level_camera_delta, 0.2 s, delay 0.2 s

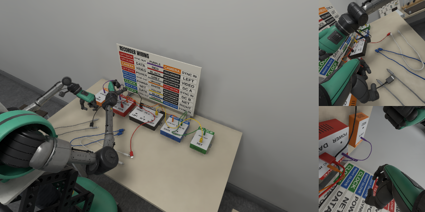R -238 727 917, 61 17 77, -78 -1 62, 15, tips 17 26 106, 17 69 108, 6 44 74, -10 40 66, -21 39 59. L -439 825 794, -2 99 -15, -99 0 12, 19, tips 17 -23 106, 17 -71 108, 6 -43 74, -10 -40 66, -21 -39 59. Base. Camera 917, -1 70 71, 100 1 0

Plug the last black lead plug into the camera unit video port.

R500500500500500500501t500499501i500500500m500500500r500500500l500500500 L500553484490500501500t501499500m500500500r500500499l501501499
